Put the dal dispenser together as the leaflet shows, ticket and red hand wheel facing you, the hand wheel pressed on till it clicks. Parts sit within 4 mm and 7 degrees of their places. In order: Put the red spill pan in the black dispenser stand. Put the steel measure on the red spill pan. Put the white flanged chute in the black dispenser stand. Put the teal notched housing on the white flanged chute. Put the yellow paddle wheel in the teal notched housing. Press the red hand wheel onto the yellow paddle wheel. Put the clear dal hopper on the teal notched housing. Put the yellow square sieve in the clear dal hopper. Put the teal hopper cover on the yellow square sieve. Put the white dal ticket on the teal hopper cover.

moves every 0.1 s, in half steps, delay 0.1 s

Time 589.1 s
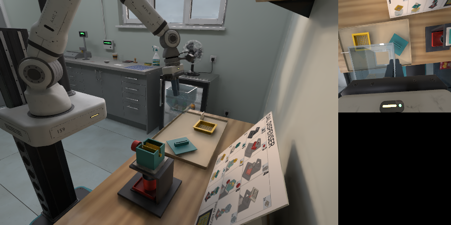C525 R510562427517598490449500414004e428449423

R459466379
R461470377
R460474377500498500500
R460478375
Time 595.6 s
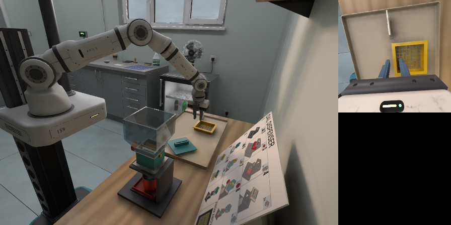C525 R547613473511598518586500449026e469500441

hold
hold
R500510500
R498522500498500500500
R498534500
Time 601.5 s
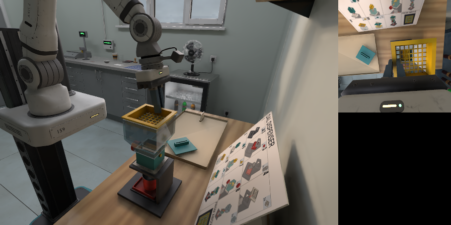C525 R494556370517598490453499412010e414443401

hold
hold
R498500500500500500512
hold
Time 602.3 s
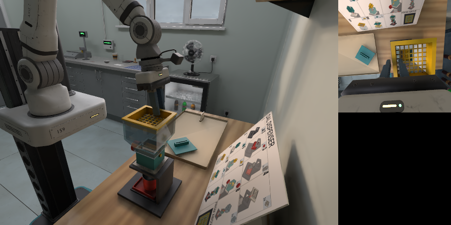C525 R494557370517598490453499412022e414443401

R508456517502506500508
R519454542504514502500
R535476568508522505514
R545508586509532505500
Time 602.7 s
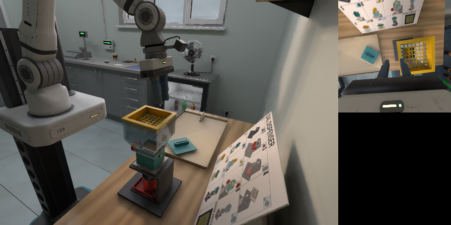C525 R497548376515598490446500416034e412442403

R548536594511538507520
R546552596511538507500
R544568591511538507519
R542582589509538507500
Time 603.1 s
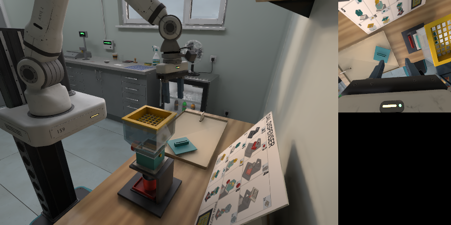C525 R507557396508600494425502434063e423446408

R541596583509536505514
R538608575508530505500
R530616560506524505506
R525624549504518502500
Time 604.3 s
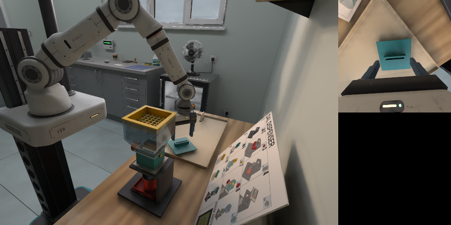C525 R519612421500600500408500461086e462480418

hold
hold
R498510500
R498522502502500502500
R500532502
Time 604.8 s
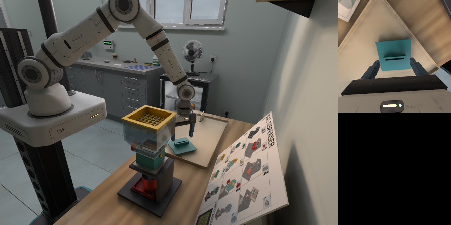C525 R519614420500600500408500461086e463480418

R500534500
R498532500
R500524500
R500512500
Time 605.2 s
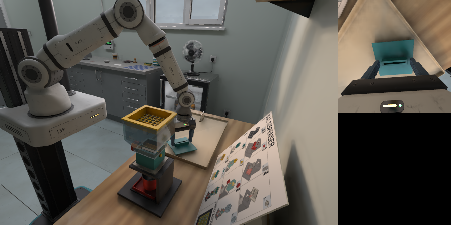C525 R519621421499600501408499461086e466485418

hold
hold
R500500500500500500460
R500500500500500500460
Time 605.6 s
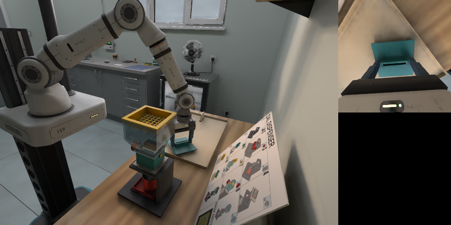C525 R519622421499600501408499461086e467486418

R500500500500500500460
R500498500500500500460
R500498500500500500490
R500500500500500500490
R500500500500500500490
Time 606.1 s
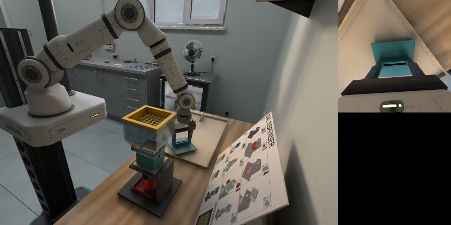C525 R519622421499600501408499461073e467486418

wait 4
R500480500
R498458500
R495430493
R490410483
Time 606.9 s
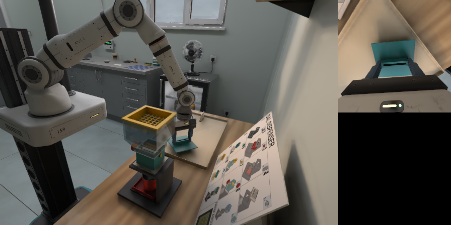C525 R519617421499600501408500461073e465483418

R484394466500496500500
R477386451500492500500
R474382445500486500500
R474382443500478502500
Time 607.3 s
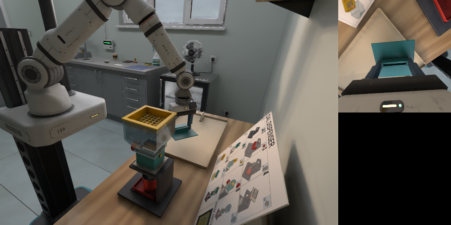C525 R516596414500600501409500459073e453468414

R480380449500470502500
R485376456498464502500
R483376454498460502500
R478382445500456502500
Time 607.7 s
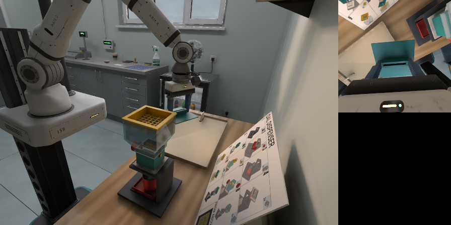C525 R512569403499600500420500441073e438454409

R466402428500458502500
R454424408500464502500
R445450395500472502500
R440472389500480502500
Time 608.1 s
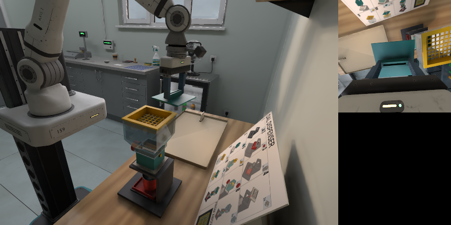C525 R504548387499600500441499419073e424447404

R442490393500486500500
R446500403500490500500
R460508427498494502500
R475512453
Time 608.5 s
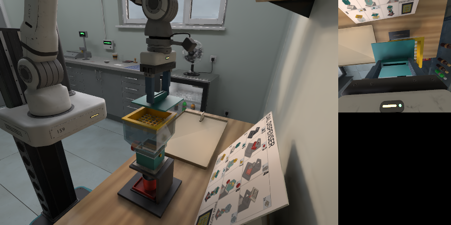C525 R492544365499600501451500413073e416444398

R488510479
hold
hold
hold
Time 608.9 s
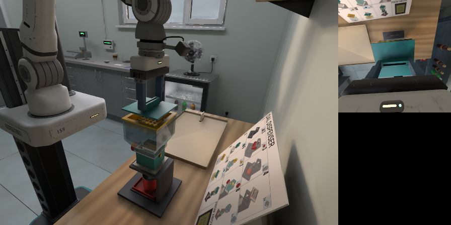C525 R488546359498600500452499412073e415444396

R500506498
R498514500500500498500
R498516500
R500514500
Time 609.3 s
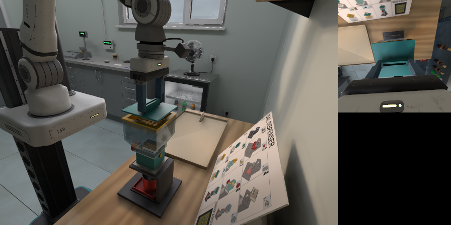C525 R488548359498600500452499412073e416444395

R500512500
R500512500
R498512500
R498510500
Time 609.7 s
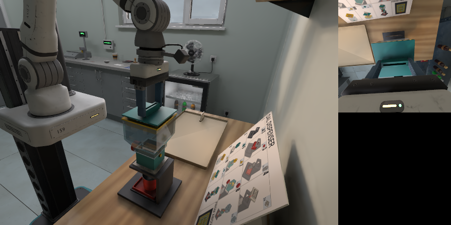C525 R488551358498600500452499412073e417445395

R500506500
hold
hold
R500500502500500500510
hold
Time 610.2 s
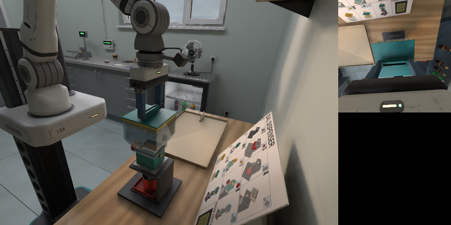C525 R488552358499600500452500412073e417445394

R500500500
hold
hold
hold
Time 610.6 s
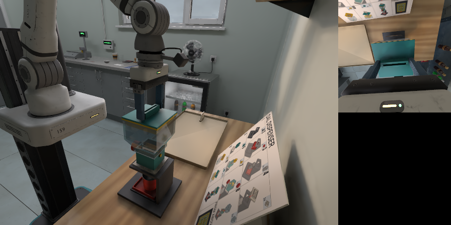C525 R488552358499600500452500412083e417445395

R500490500
R500472500
R506458515500502500497
R520456540500506500500
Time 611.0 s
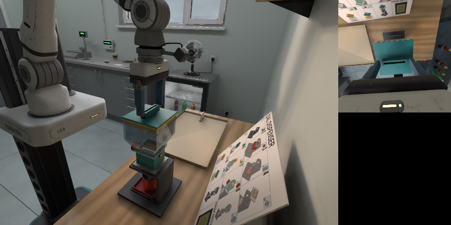C525 R488548359499600500452500412083e416445395

R536466570502514498500
R551484598506526497496
R558498611510534497489
R560506615510538497500
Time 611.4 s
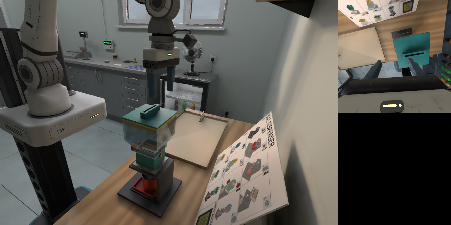C525 R497542376500600503440502420071e416444400

R561510618510540497494
R561514618510542497500
R560518615512542497494
R560520615512540497500
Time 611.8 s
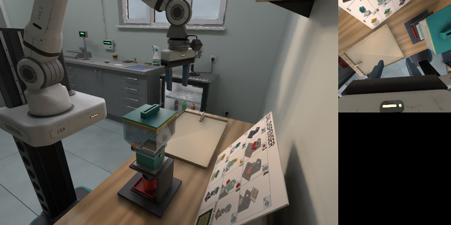C525 R510545401504600509419508442058e423446406

R560524615512540499493
R560526615514542500500
R560530613514542500494
R560532611514540500500
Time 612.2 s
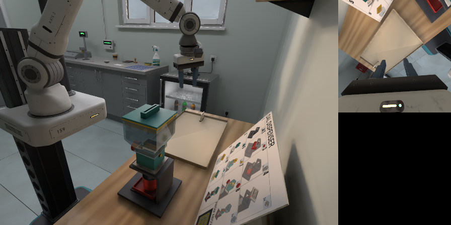C525 R523550426508598516405512471045e433451414

R560536611514540502494
R558540611514540502500
R558544609514538502494
R556548609516538504500
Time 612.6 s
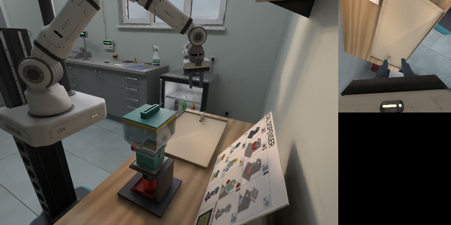C525 R536558450511597522401512501033e444460423

R556554607516536504495
R555558603514534504500
R553564599514532504495
R552572596514532504500
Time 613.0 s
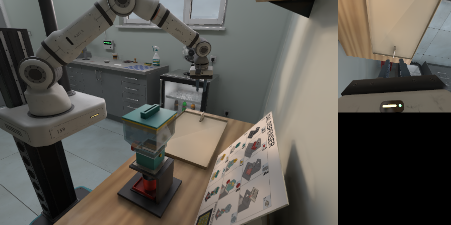C525 R548570473515595528404506528022e456474433

R547584588512528503500
R542594577510522503500
R535600562508516501497
R525600543
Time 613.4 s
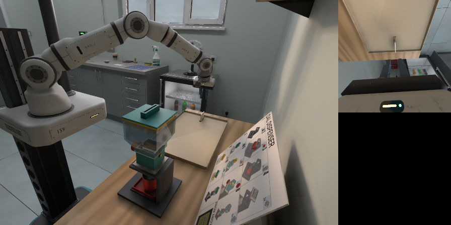C525 R557588491517593532411500546018e465493443

R515586526502504498500
R509564511
R504540502
R502518500
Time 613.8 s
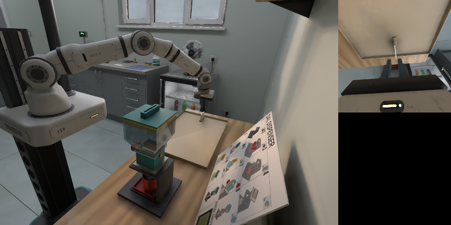C525 R560605496518593533412500548018e470509448

hold
hold
hold
R498512504
R495526508
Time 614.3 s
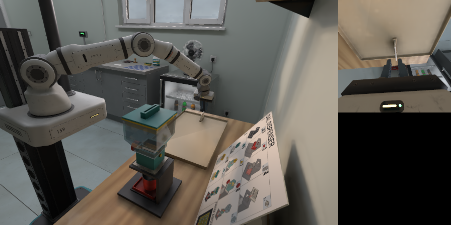C525 R560606496518593533412500548018e471511448

R495538506500498502500
R498542504
R500540500
R500530500
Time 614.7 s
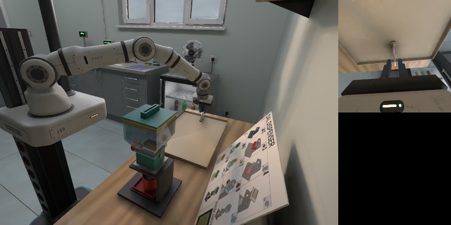C525 R559614497517593533412500547018e472516449

R500516500
hold
hold
R498498500500500500482
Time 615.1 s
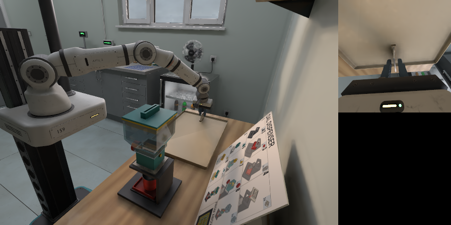C525 R559618497517593533412500547018e472519449

hold
R500500500
hold
hold
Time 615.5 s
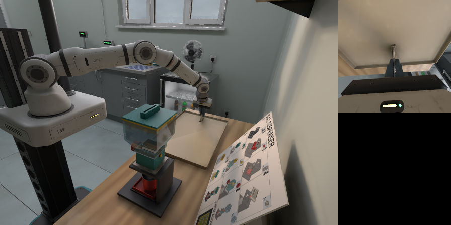C525 R559618497517593533412500547004e472519449

hold
R500482500
R498460498
R495430493
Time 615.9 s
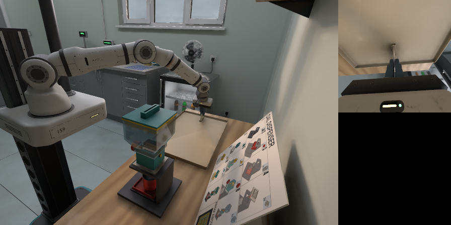C525 R559615497517593533412500547003e472518449

R492410483
R484396466
R474392447
R465394432
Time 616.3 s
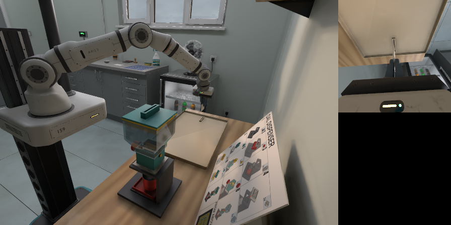C525 R557596492518593533412500548003e468502446

R459402421
R454412410
R452420406
R451428402
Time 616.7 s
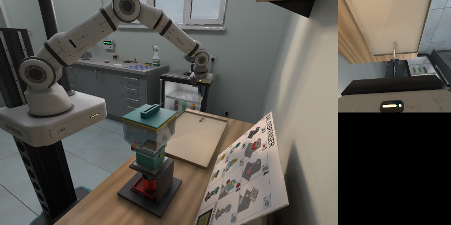C525 R548575474518593533412500548003e459479436

R449434398
R445438395
R446440393
R446446391
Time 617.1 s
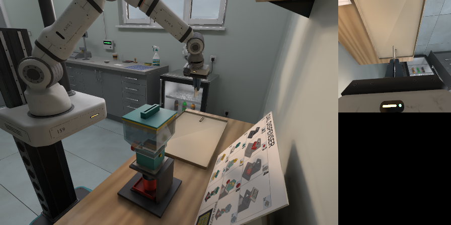C525 R536561452518593533412500548003e447462424

R444450391
R444454389
R444456387
R444458387
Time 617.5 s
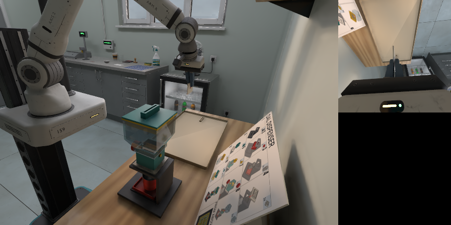C525 R524550429518593533412500548003e433452413

R442462387
R442464385
R443466383
R443472383
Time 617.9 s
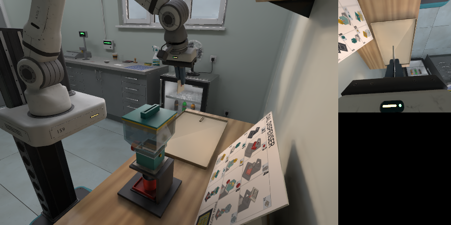C525 R512541404518592534412500548003e421446405

R443474383
R441478383
R441482383498500504500
R446488389
